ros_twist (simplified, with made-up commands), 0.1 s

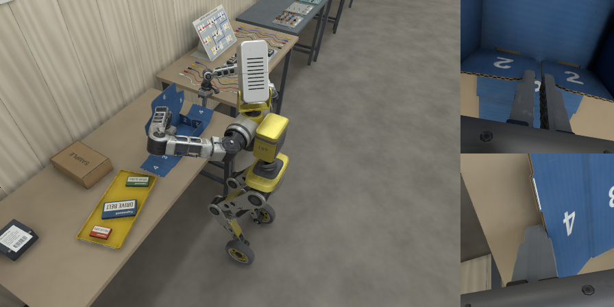R 462 -237 45, -1 28 -96, -5 96 28, 0. L 443 168 75, 1 -1 -100, -100 -4 -1, 8. Base. Camera -373 1042 1199, 31 -62 -72, -88 -47 3

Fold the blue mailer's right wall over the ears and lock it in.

right_twist: {linear: {x: -0.008, y: 0.072, z: 0.068}, angular: {x: 0.60, y: -0.08, z: 0.00}}
right_gripper: {position: 0.000}
left_twist: {linear: {x: 0.000, y: 0.000, z: 0.000}, angular: {x: 0.00, y: 0.00, z: 0.00}}
left_gripper: {position: 0.012}
cmd_vel: {linear: {x: 0.000, y: 0.000}, angular: {z: 0.00}}
